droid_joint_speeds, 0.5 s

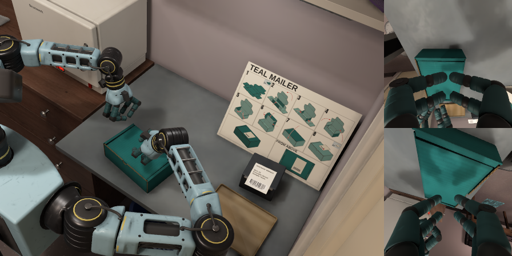R joints 78 64 -82 122 -82 54 42, 440 -100 136, 16 60 -78, -96 -9 -27, 22, tips 18 -19 131, 19 19 131, -19 19 131, -19 -19 131. L joints 95 26 -93 86 -77 78 50, 500 26 139, -3 -24 -97, 99 -16 0, 2, tips 19 9 109, 19 -9 109, -19 -11 108, -19 11 108. Torso joints 698. Base. Camera -191 -603 1139, 59 32 -74, 55 -83 9

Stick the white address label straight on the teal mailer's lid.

[-0.60, 0.76, 0.05, -0.23, 0.66, -1.37, -1.74, 0.81, 0.000, 0.000, 0.000, 0.000, 0.000, 0.000, 0.000, 0.000, 0.000, 0.000, 0.000, 0.000, 0.00, 0.00, 0.00, 0.00, 0.00, 0.00, 0.00, 0.96, 0.000, 0.000, 0.000, 0.000, 0.000, 0.000, 0.000, 0.000, 0.000, 0.000, 0.000, 0.000, 0.000, 0.000, 0.000, 0.000]
